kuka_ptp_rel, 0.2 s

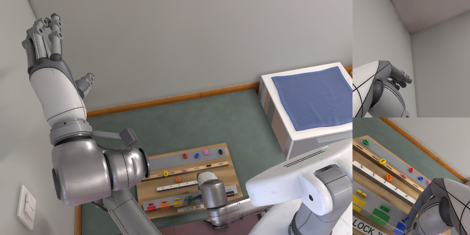R joints 16 21 -61 118 -14 -113 94, 457 -116 45, 0 0 -100, 82 -58 0, 0, tips 18 43 122, 20 58 123, 7 48 70, -11 45 62. L joints 83 10 15 137 17 -101 37, 504 147 852, 77 -62 -17, -35 -19 -92, 104, tips 9 10 133, 25 -112 135, 6 -113 135, -11 -113 131. Torso joints 811. Base. Camera -7 313 1235, 52 -39 -76, -66 -75 -8

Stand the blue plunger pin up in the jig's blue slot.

R: PTP_REL {A1 -0.16, A2 -0.12, A3 -0.17, A4 -0.48, A5 -0.19, A6 0.42, A7 0.19}
